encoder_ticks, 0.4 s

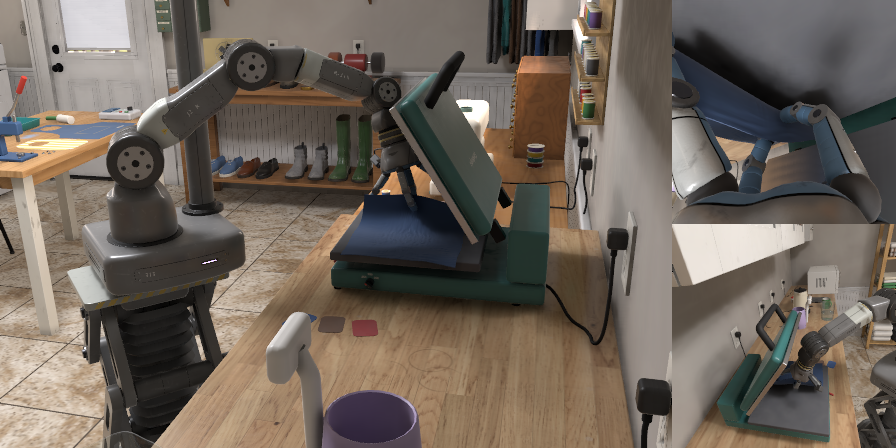R joints -75 48 66 -23 57 39, 232 497 136, 37 10 -92, 62 71 33, 126, tips 0 -98 105, 4 0 119, 0 81 119, -10 0 123. Torso joints 306. Camera 1377 -312 605, -82 45 -34, 49 87 -3
1195,2593,2794,1782,2694,2494,126,0,-98,105,4,0,119,0,81,119,-10,0,123,306

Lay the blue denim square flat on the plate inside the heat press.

1122,2712,2585,1773,2801,2529,126,0,-99,104,-5,0,113,0,81,119,-1,0,118,306
